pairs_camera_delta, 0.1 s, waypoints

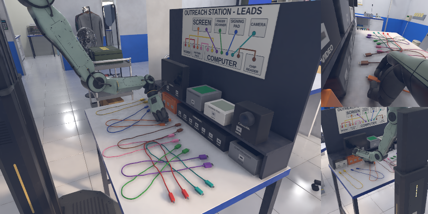R 41 77 1178, 46 81 35, -3 41 -91, 8, tips 23 37 129, 24 75 130, 8 52 89, -14 49 80. Camera 566, -1 -91 -42

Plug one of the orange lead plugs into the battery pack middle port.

position x=+1 y=+4 z=+2 rotation rx=+0.3 ry=-0.3 rz=-0.2 grip=+1 thumb thumb_x=+0 thumb_y=+1 thumb_z=+0 index index_x=+0 index_y=+0 index_z=+0 middle middle_x=+0 middle_y=+0 middle_z=+0 ring ring_x=+0 ring_y=+0 ring_z=-1
